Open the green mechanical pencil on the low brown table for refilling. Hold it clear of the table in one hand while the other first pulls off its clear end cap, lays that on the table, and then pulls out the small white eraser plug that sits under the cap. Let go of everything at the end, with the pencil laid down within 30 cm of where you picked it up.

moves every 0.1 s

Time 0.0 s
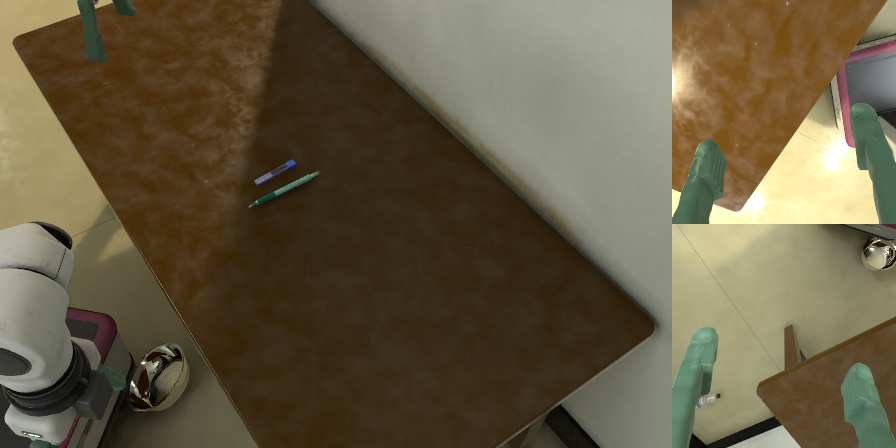C551 R436673322500600500521500598100e380635339 L414667475500600500479500402100e358625497

R500500500500500500460 L500500500500500500460
R502501503501500500460 L502500500500499500460
R505502508504501499460 L505500500500498499460
R509503517508501499500 L511501500500495497500
R513505526512502499500 L517502500500492496500
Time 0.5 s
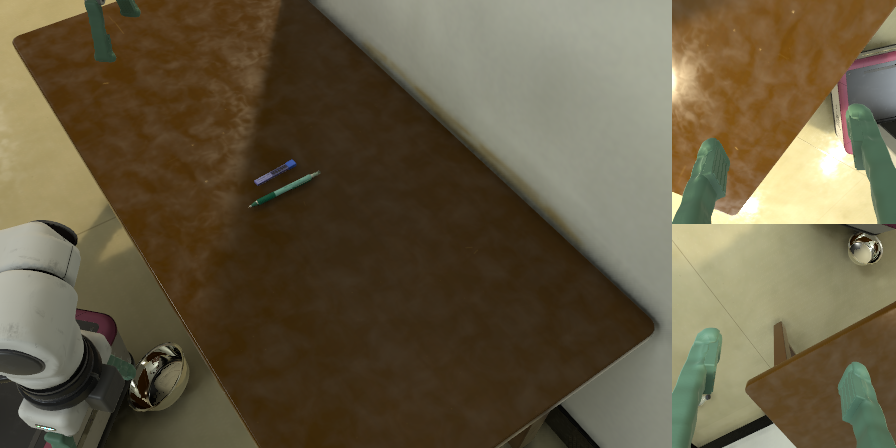C551 R439674327501600508522492597092e381634339 L418667475503600500485500401091e359626496

R516506534515503499460 L524503500500489495460
R518505539517504499460 L529504500500487494460
R517502540519504500460 L531504498501486494460
R515499540519505501460 L531503497501485494460
R513497539519506502460 L531504495500485494461
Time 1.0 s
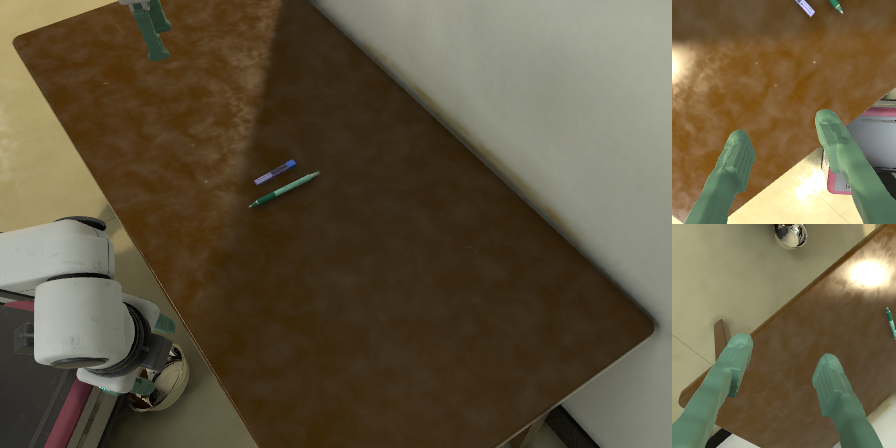C551 R448675348502592540530461587048e386630340 L434670474513599502511500401047e368633487

R511495539518506502500 L532505492500485495500
R510493538518506503500 L533505489500485495500
R510491537518506504500 L534505486501485495500
R509489534518506505500 L534505482501485496500
R508487533517507506500 L533504477501486496500
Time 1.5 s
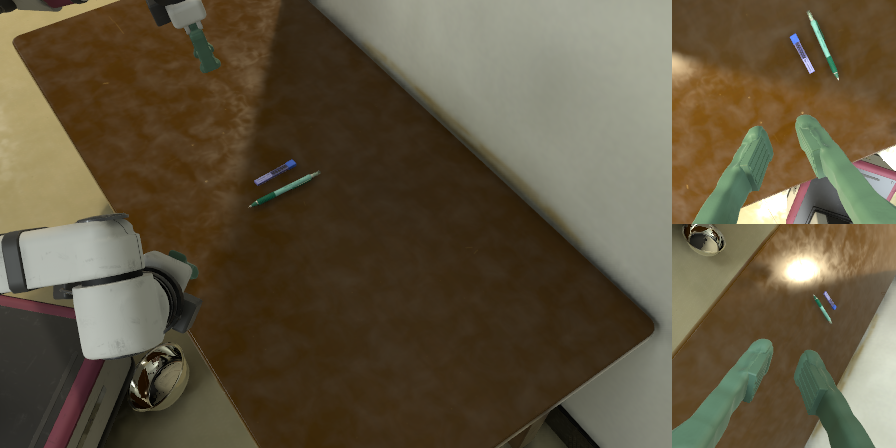C551 R453671368502574567543438566021e390627341 L452673466519598507539499408022e383639470

R507485531517507506500 L532504472502487497500
R507483530517506507500 L531503469502488497500
R506484527516506507500 L527502470502490497500
R506485523514506507500 L521501473502493498500
R504487518510504506500 L515500479502495499500
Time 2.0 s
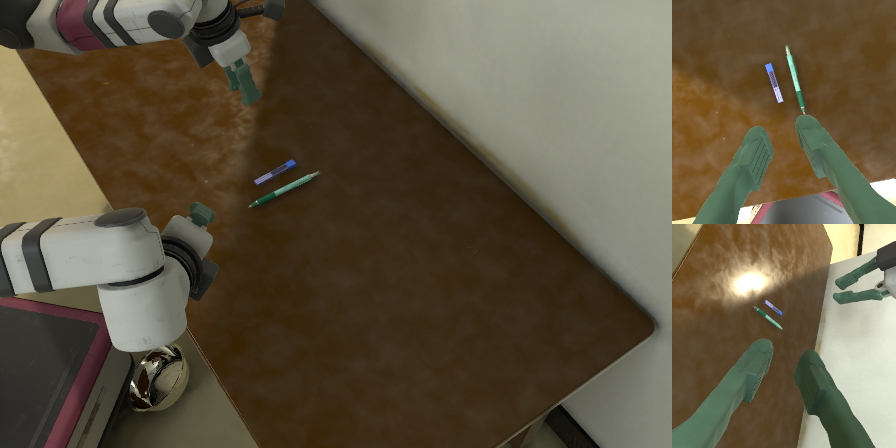C551 R457662383503552585558430541021e394624342 L467674451521597514555500416022e396638448

R502491512507502504500 L509499486501497499500
R501495506504502502500 L504499493
hold
hold
L500500500
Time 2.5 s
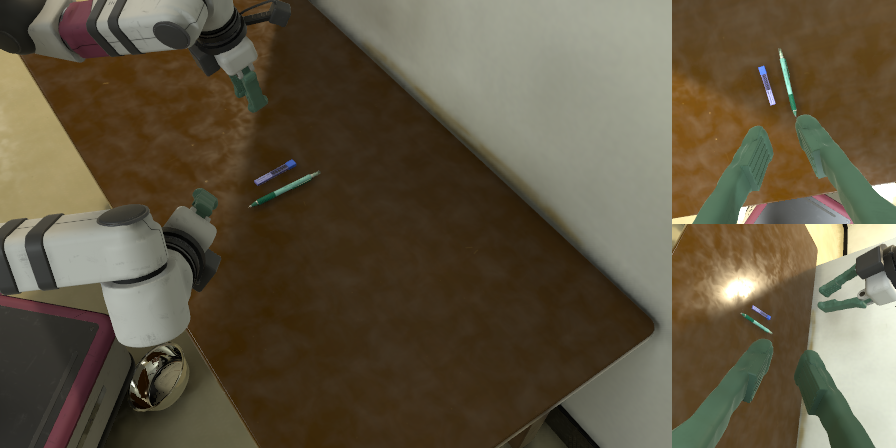C551 R457660386503548588561429536021e394623342 L468674448521597515556500417022e398637444

R499502500 L500502500
R500506500e500506500 L500506500e500506500
R500512500e501512500 L500511500e500513500
R500517500e501518500 L500517500e500518500
R500522500e501519500 L500521500e499520500
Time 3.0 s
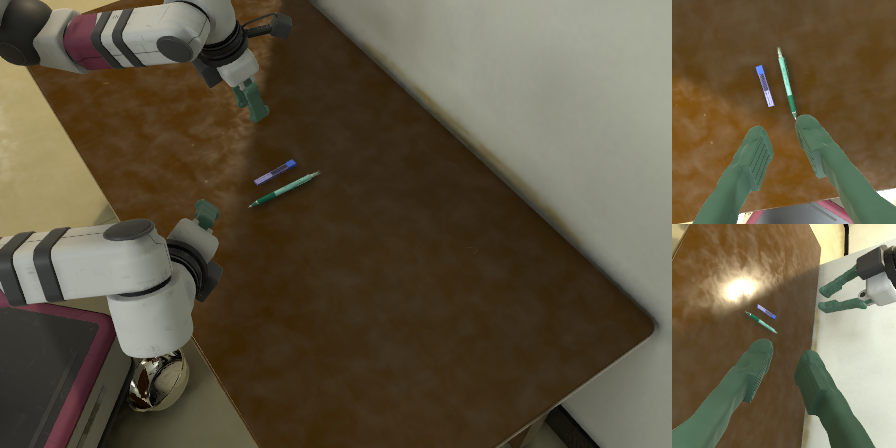C551 R457667386503548588561429537021e394628342 L468680448521597515556500417022e398641444

R500526500e502518500 L500526500e498521499
R500523500e502518500 L500524500e499521499
R500520500e501520500 L500520500e499521500
R500519500e500520500 L500519500e499521500
R500518500e500520500 L500518500e500520500
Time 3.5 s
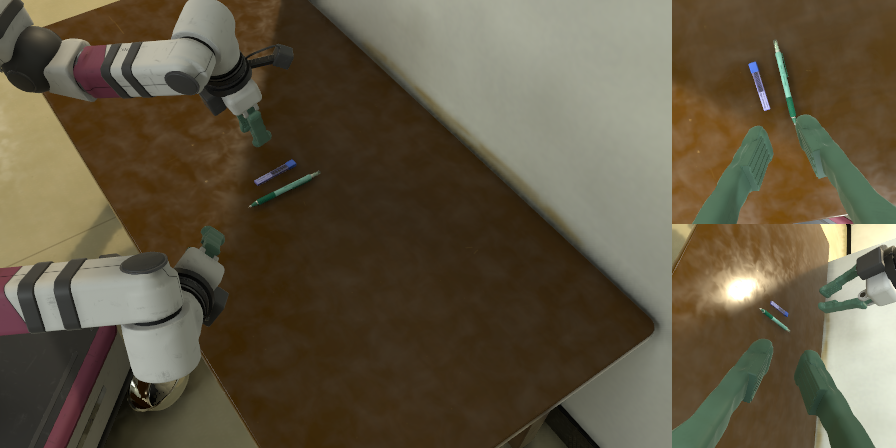C551 R457679386503548588561429537021e395638342 L468693448521597515556500417022e398653444

R500519500e500520500 L500519500e500520500
R500521500e501520500 L500520500e499520500
R500520500e500520500 L500520500e499521500
R500518500e500520500 L500519500e500521500
R500519500e500520500 L500519500e500520500
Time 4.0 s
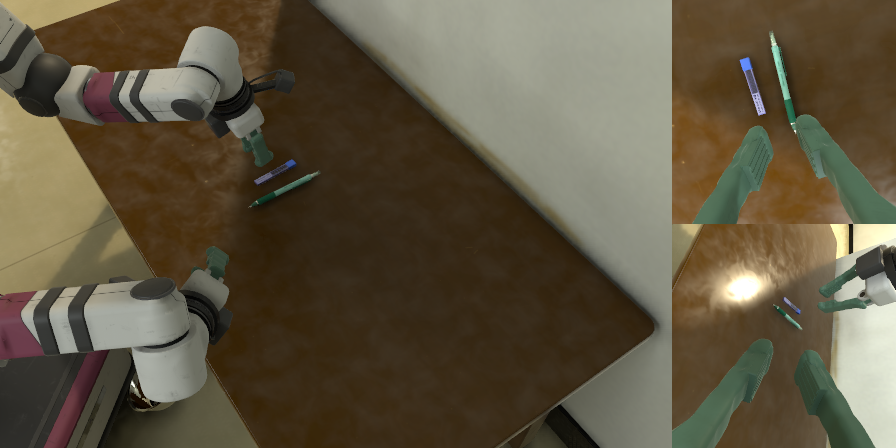C551 R457690386503548588561429537021e395649342 L468703448521597515556500417022e398664444

R500520500e500520500 L500519500e500520500
R500520500e500520500 L500520500e499521500
R500520500e500520500 L500520500e499521500
R500520500e500520500 L500520500e499521500
R500519500e500520500 L500520500e500521500
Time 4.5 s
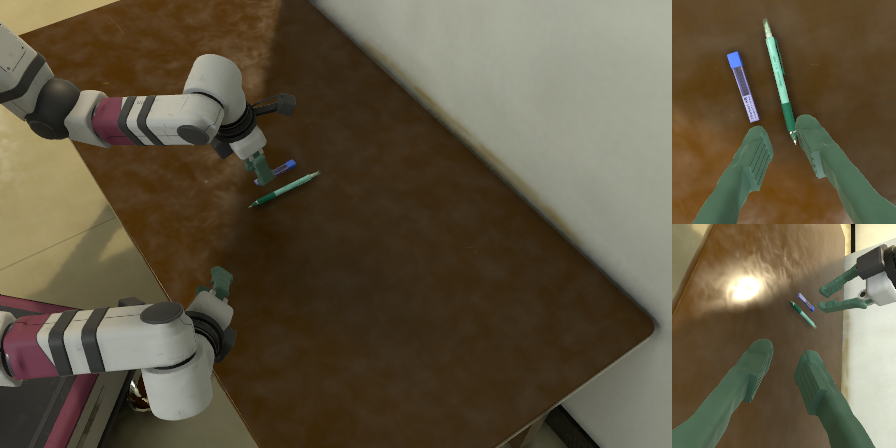C551 R457701386503548588561429536021e395660342 L468715448521597515556500417022e398675444

R500518500e500521500 L500518500e500520500
R499514500e499522500 L500514500e501520500
R499508500e499515500 L500508500e501513500
hold
hold
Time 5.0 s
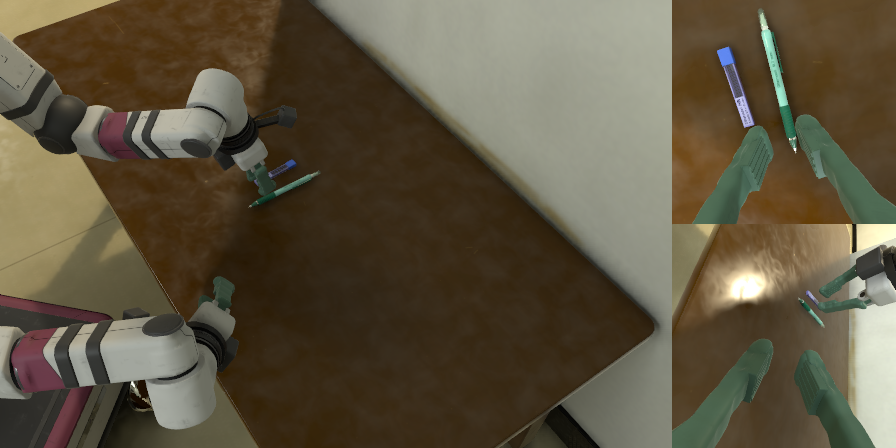C551 R457706386503548588561429537021e394669342 L468720448521597515556500417022e398683444

hold
R500501500
hold
L500502500
L501505501
L502510501
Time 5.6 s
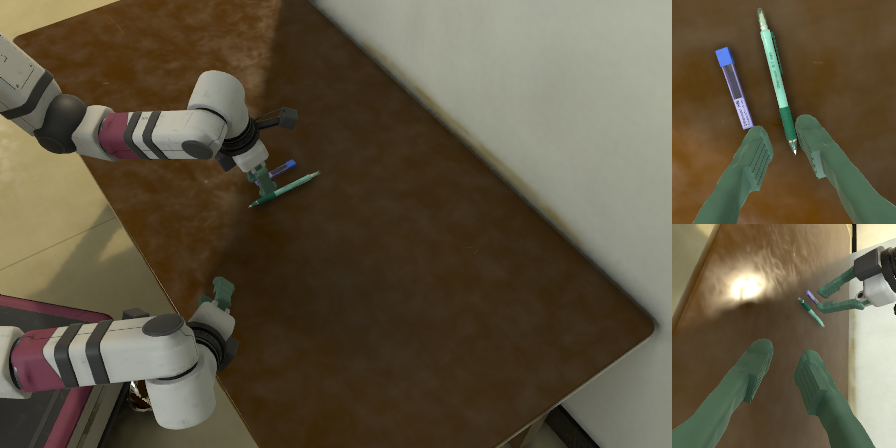C551 R457706386503548588561429536021e394669342 L469721448521597515556500417022e398682444

L504517502
L505521503
L505519503
L504515502
L503509501
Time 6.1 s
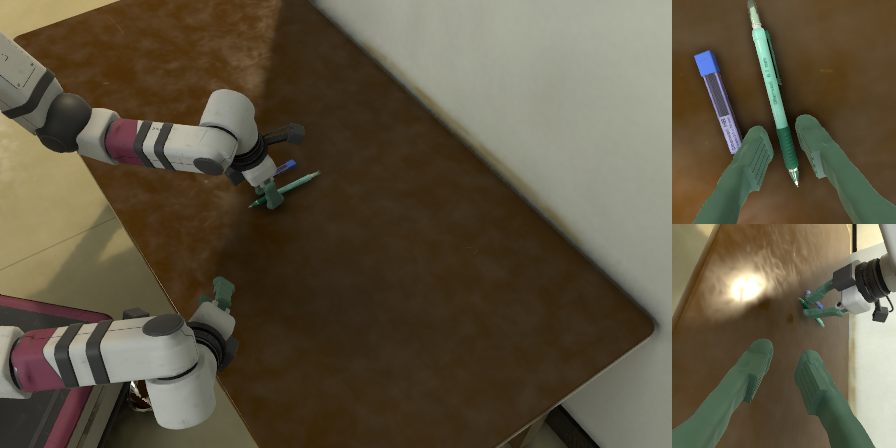C551 R457706386503548588561429536021e394669342 L471730449521597515556500417021e399682445

L501504501
L501504501
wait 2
L501504501500500500490
L501504501500500500490
L501504501500500500490
hold
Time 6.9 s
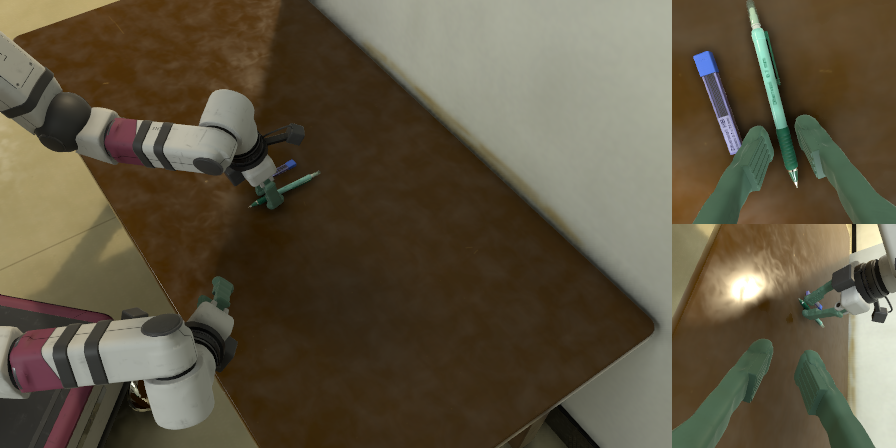C551 R457706386504548588561429536021e394669342 L471730449521597514556500417020e399682445

hold
L501504501501500500491
L500503501501500500488
hold
L500503502500500500500
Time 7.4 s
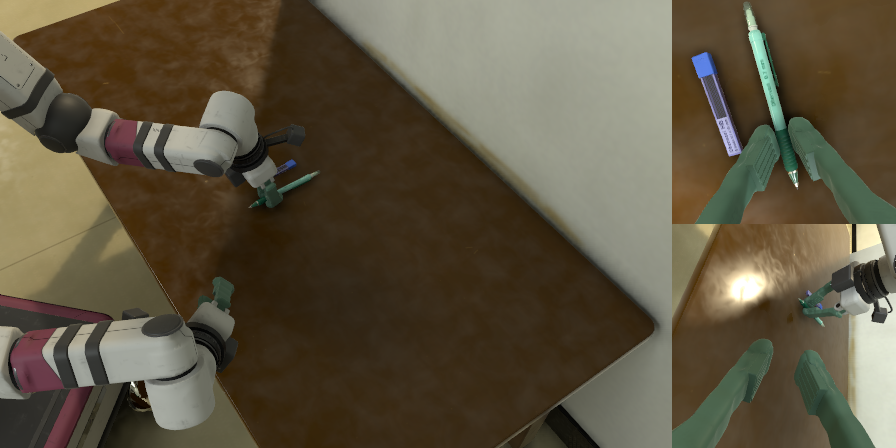C551 R457706385504548588561429536021e394669342 L472731449522597515556500417010e399682444

hold
hold
hold
L500502501
L500499501
L499494501500501500500
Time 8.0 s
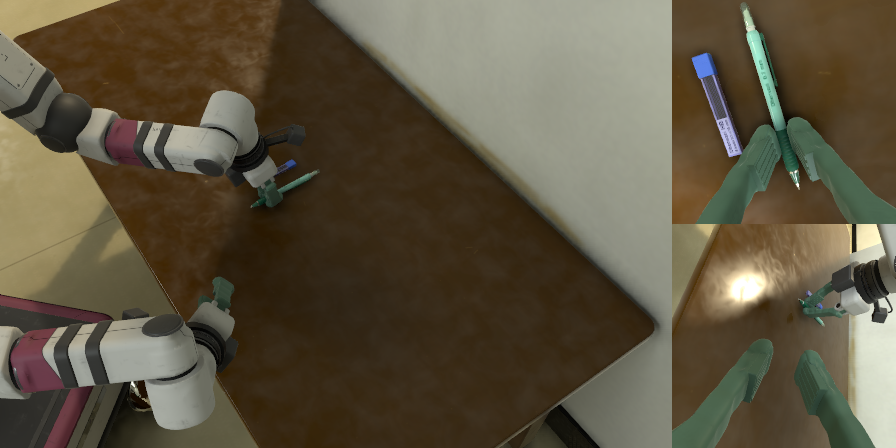C551 R457706386503548588561429536021e394669342 L472731449521597515556500417009e399682445

L499488499500504500500
L499486497500508499500
L498489496500512499500
L497493495500515499500
L497495494500517498500
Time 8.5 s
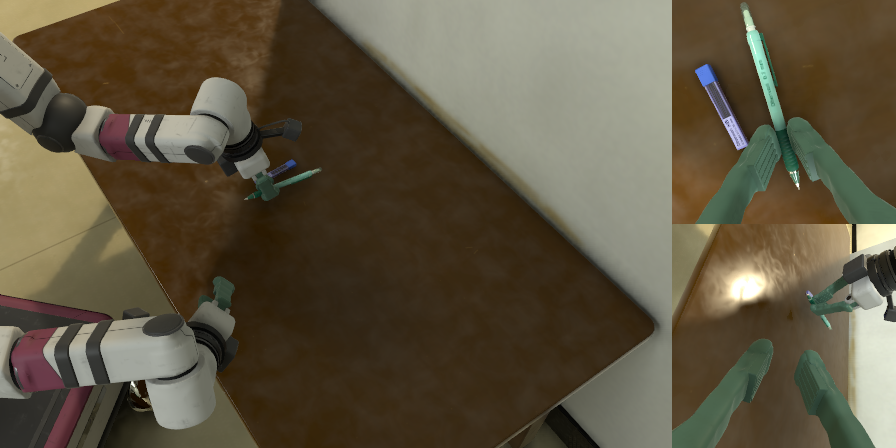C551 R457706386503548588561429536021e394669342 L471725448525596510541499409009e397683446

L497496493499519498500
L497496493499519498500
L497496493500519498500
L497497493500518498500
L497497493499518498500
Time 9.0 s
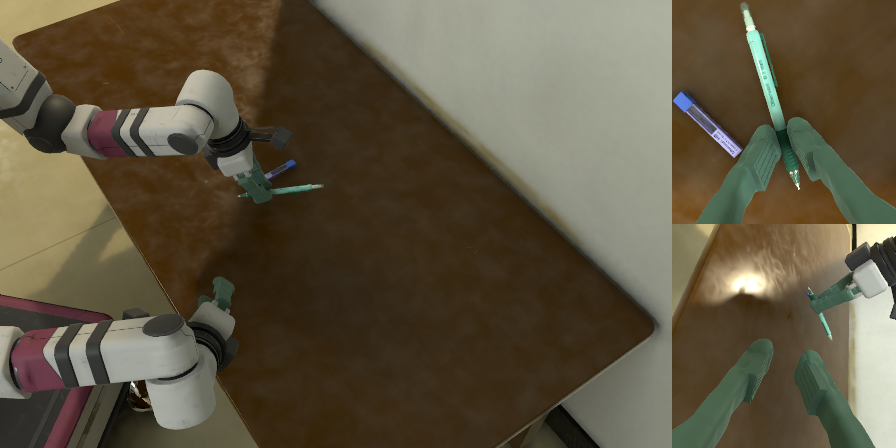C551 R457706386503548588561429536021e394669342 L469723444531595500506498400009e393685447

L497496494499519499500
L497497494500519499500
L497497493500518498500
L496497493499518498500
L496497493499519498500
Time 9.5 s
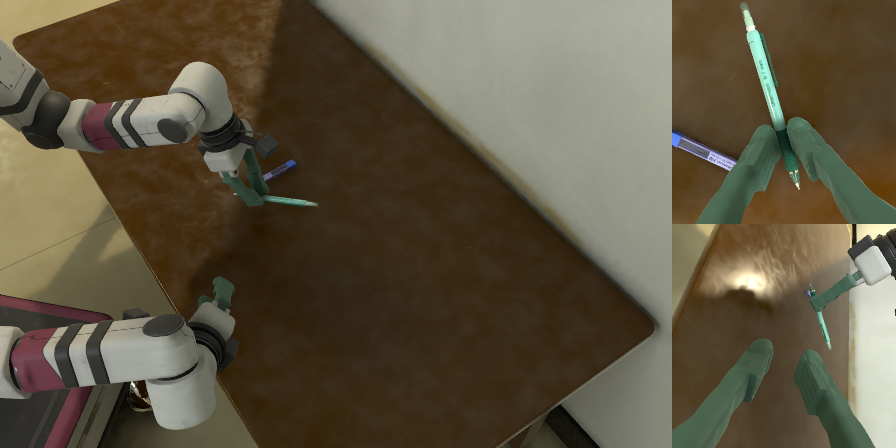C551 R457706386503548588561429536021e394669342 L467721440532594487471497404009e391686451

L497498493499519498500
R500500501500501502500 L497498493499518498500
R500501503501502505500 L496498493500518498500
R501502505501504508500 L496498493500519498500
R501502506500506511500 L496498494499519498500
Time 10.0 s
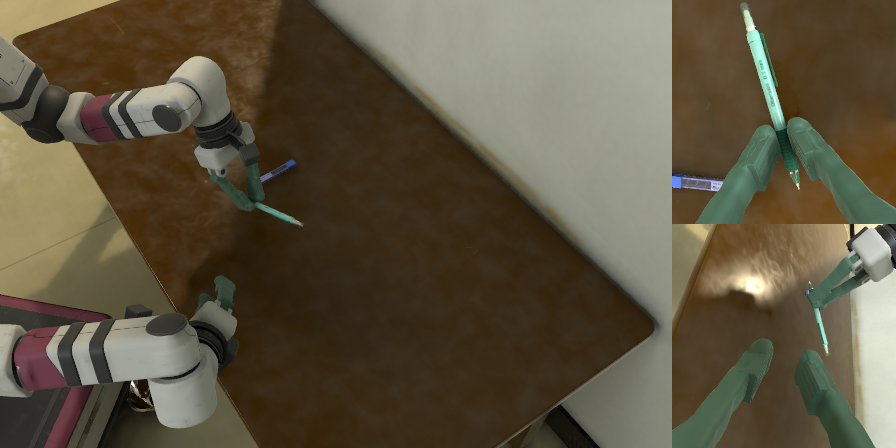C551 R457707387503547588567434534021e395668342 L465720436529593476439498421009e390686454

R501503508500508513500 L496498494499518498500
R501503509501509514500 L496498493500518498500
R501503508501509515500 L496498493500519498500
R501503508501508516500 L496499493499519498500
R500503509500508516500 L496499493499518499500
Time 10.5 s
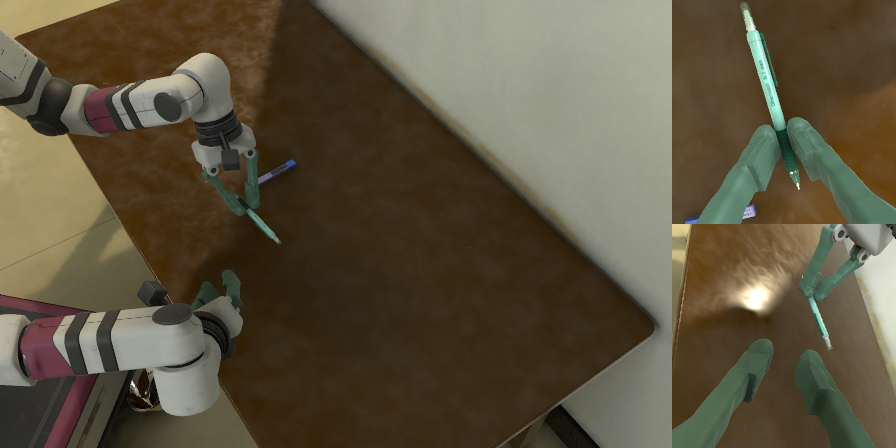C551 R458709391504547588587455521021e396667345 L463719433522591466415501448009e391685457

R500504509500508515500 L496499494500518499500
R500504508501508515500 L496499494500519498500
R500503508501509515500 L496499493499519498500
R500503509500509515500 L496499494499518498500
R499503509500508515500 L496500494500517498500
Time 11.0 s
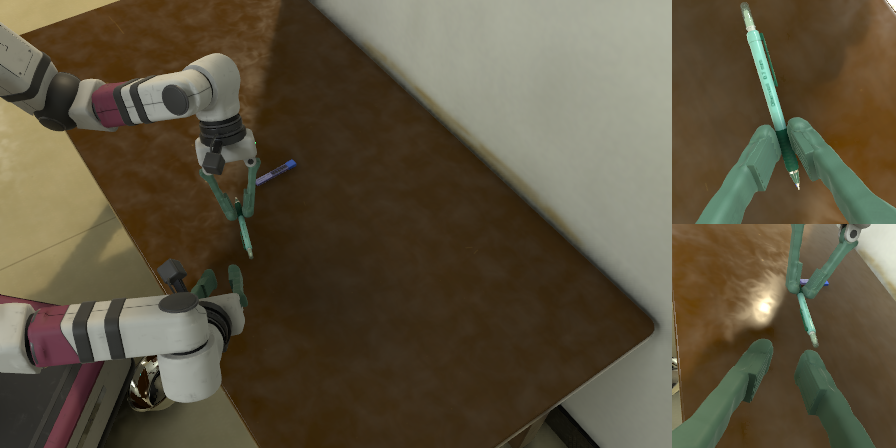C551 R458711396504547588598482505021e396666348 L461719429512590459402504481009e394683458

R499503508500507513500 L496500494500516498500
R500503506500506511500 L497499495500514499500
R500502504500504508500 L498499497500510499500
R500501502500502504500 L498500499500506500500
R499500501500501502500 L499500499
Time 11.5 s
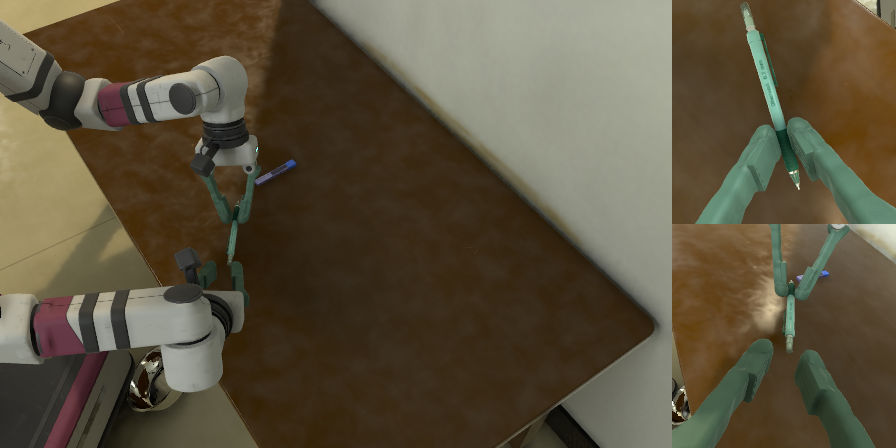C551 R458712399503548588600500496021e397665350 L459719427504590457400506503009e397682457

hold
R500500500
hold
hold
R500500502 L499500500499501499500
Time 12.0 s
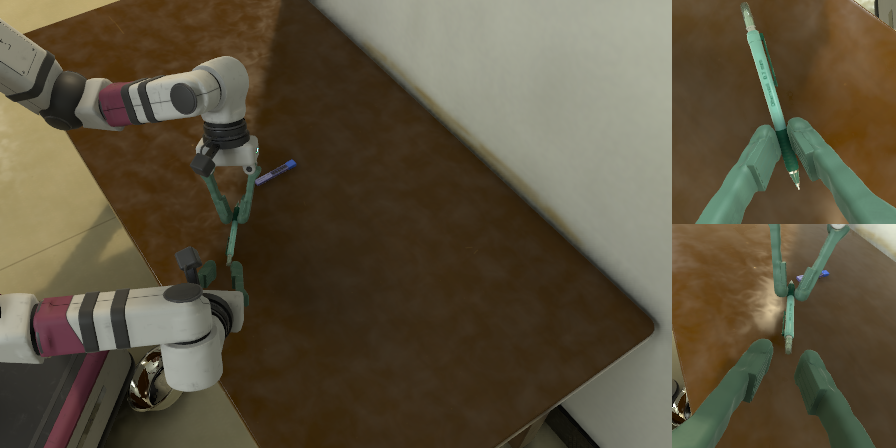C551 R458712399503548588600501495021e397665350 L459718427504590457400506503009e397682457

R499500506 L498499500499502499500
R499499510 L498498501499502500500
R499500512 L499499501499502500500
R499501511
R500501510
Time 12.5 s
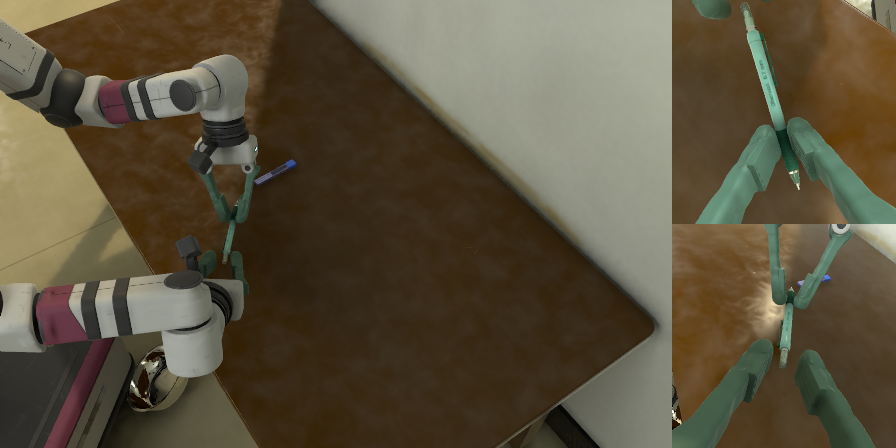C551 R457712404503548588600501496021e397664353 L459718427503589455400507506009e397682458

R500501506 L500499500
R500500503
hold
R500500501
R500500500500500500479
R500500500
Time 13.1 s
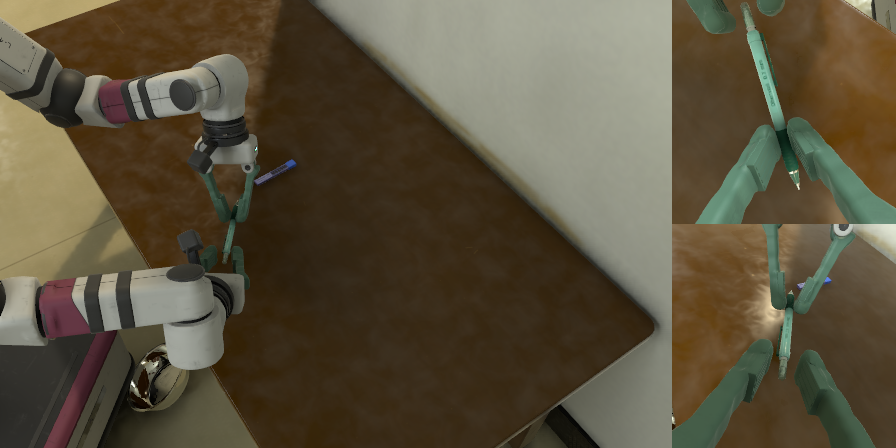C551 R458712406503548588600501496021e398663354 L459718427503589455400507506009e397682458

hold
hold
hold
hold
hold
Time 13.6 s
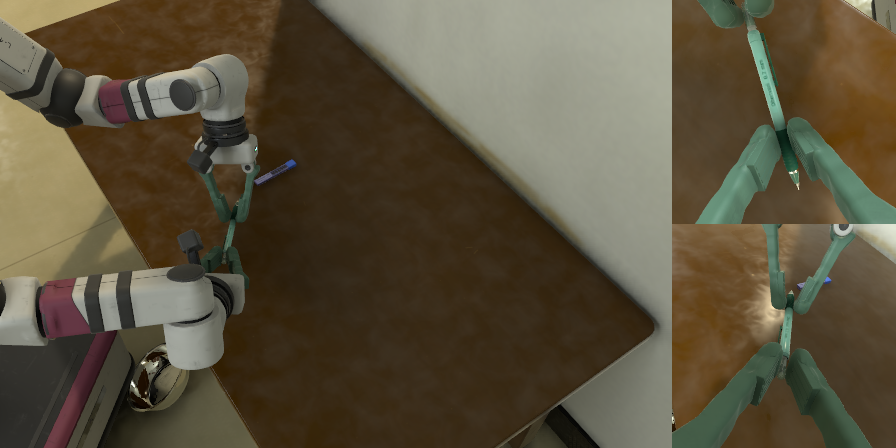C551 R458712406503548588600501496006e398663354 L459718427503589455400507506009e397682458

hold
hold
R500499499
R500499497
R500499494
R500499491
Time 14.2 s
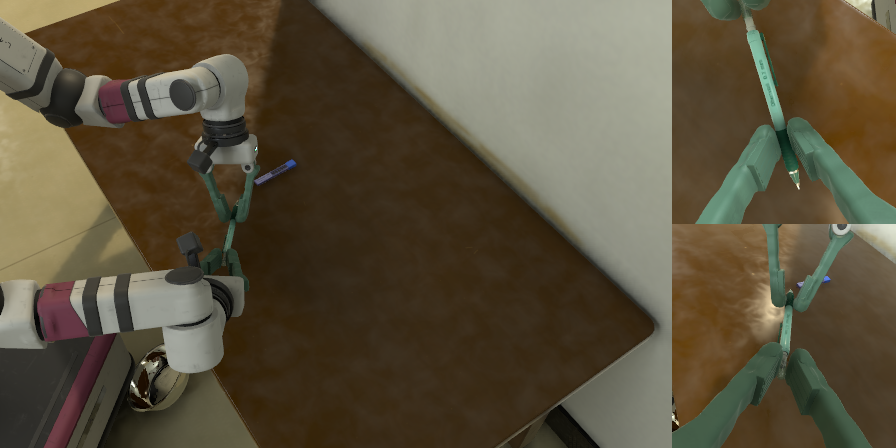C551 R458712405503548588600501496006e397664353 L459718427503589455400507506009e397682458

R499498488
R499497487
R499498489
R500499492
R500499496
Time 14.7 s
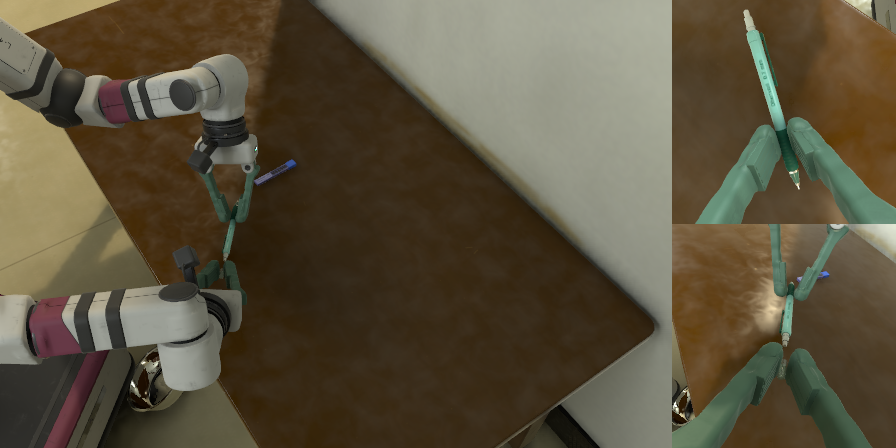C551 R457711399503548588600501495006e396666350 L459718427503589455400507506009e397682458

hold
hold
R500507500499502500500
R500516498497504500500
R499527497494507500500
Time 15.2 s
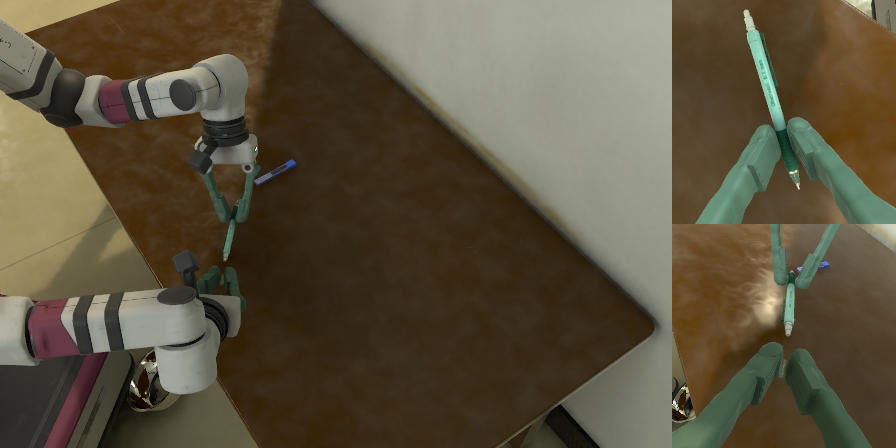C551 R457716398507550586600501491006e395667350 L459718427503589455400507506009e397682458

R499534496492509500500
R499531497494507500500
R500524498496504500500
R500514499498502500500
R500506499499501500514
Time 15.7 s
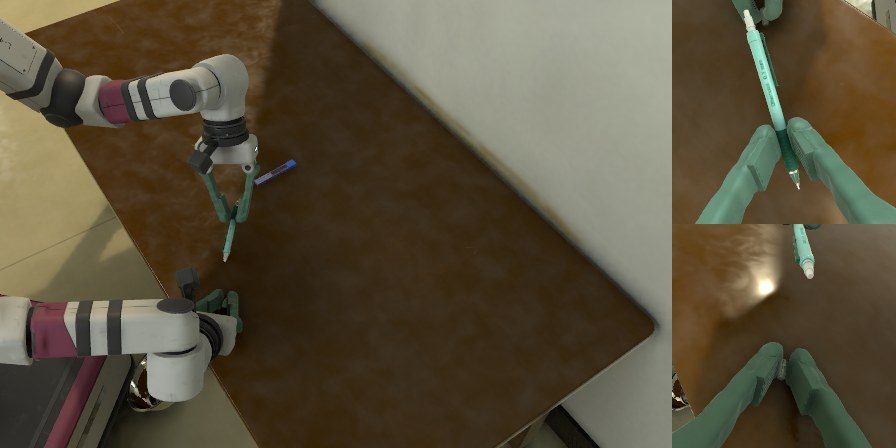C551 R457729397514557581598500482006e394668352 L459718427503589455400507506009e397682458

R500502500
hold
hold
hold
hold
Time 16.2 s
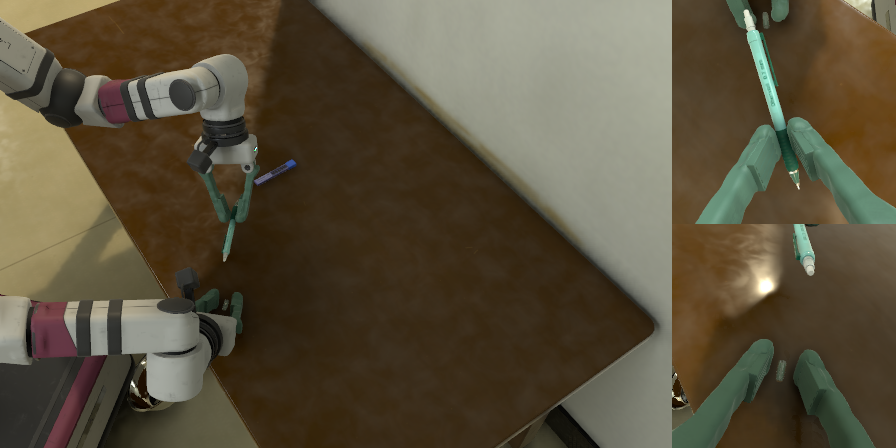C551 R457729397515557581598500482020e394668352 L459718427503589455400507506009e397682458

hold
hold
R500496501
R500491501501499500500
R500481502503496500500
R501472504505494500500
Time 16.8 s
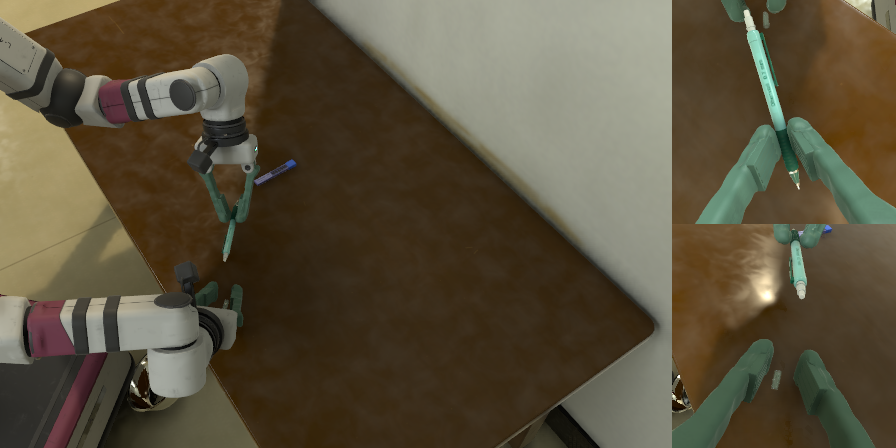C551 R457723398512555583599500486020e393669352 L459718427503589455400507506009e397682458

R501469507506493500500
R500471509506493500500
R500480512504494500500
R501489513503497500500
R500496512
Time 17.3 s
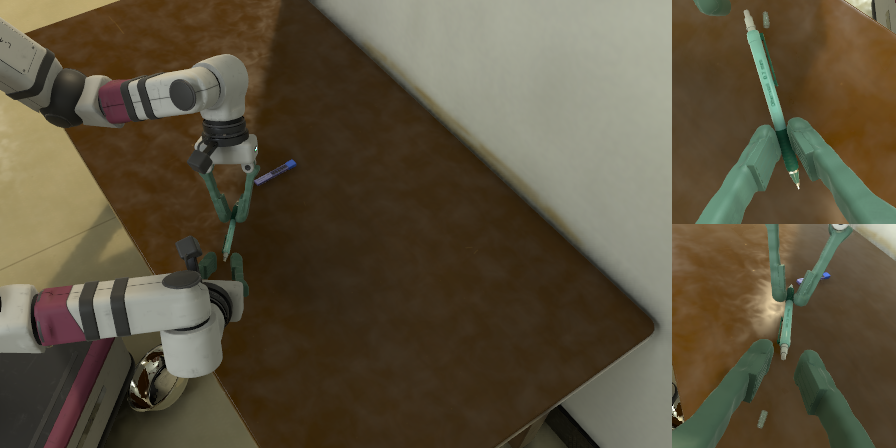C551 R458712404504548588600501495020e397665352 L459718427503589455400507506009e397682458

R500500510
R500501507
R500500504
hold
hold
R500500500500500500480
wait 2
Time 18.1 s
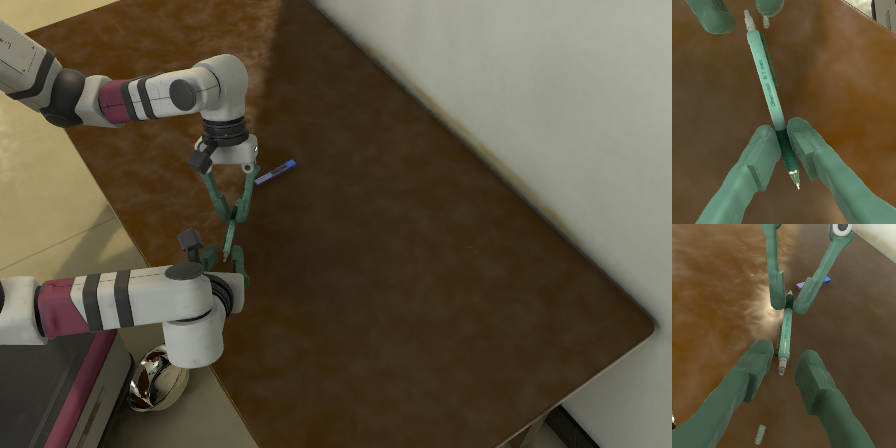C551 R458712406504548588600501495020e397664354 L459718427503589455400507506009e397682458

hold
hold
hold
hold
hold
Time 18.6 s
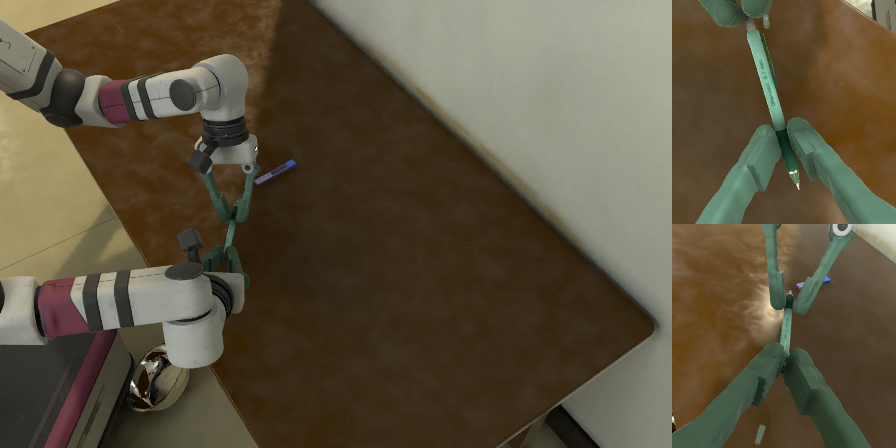C551 R458712406504548588600501495003e397664354 L459718427503589455400507506009e397682458

hold
hold
R500500499
R500500497
R500499493
R499498490
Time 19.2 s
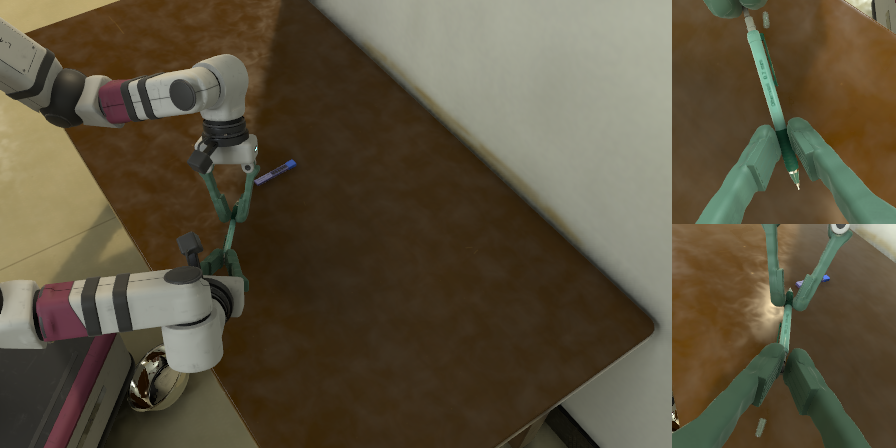C551 R458712404504548588600501495003e397664353 L459718427503589455400507506009e397682458

R499498490
R500498492
R500499496
hold
hold
hold
